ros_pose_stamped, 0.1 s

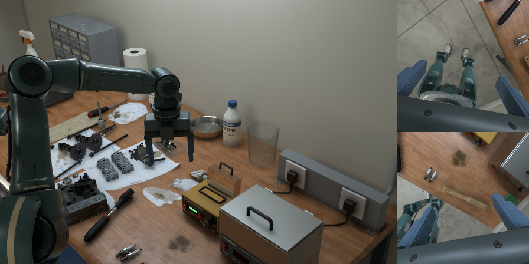R 394 -446 357, 0 -2 -100, 4 -100 2, 90. L 352 -10 389, 0 0 -100, 0 -100 0, 110. Camera -593 -571 1016, 86 5 -51, 4 -100 -3
right_pose: {position: {x: 0.3943, y: -0.4461, z: 0.3567}, orientation: {x: 1.000, y: 0.019, z: 0.001, w: 0.009}}
right_gripper: {position: 0.0904}
left_pose: {position: {x: 0.3518, y: -0.0102, z: 0.3894}, orientation: {x: 1.000, y: 0.000, z: 0.000, w: 0.000}}
left_gripper: {position: 0.1100}

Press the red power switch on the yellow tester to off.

right_pose: {position: {x: 0.4190, y: -0.4403, z: 0.3176}, orientation: {x: 0.996, y: 0.071, z: -0.001, w: 0.044}}
right_gripper: {position: 0.0504}
left_pose: {position: {x: 0.3523, y: -0.0101, z: 0.3891}, orientation: {x: 1.000, y: 0.000, z: 0.000, w: 0.000}}
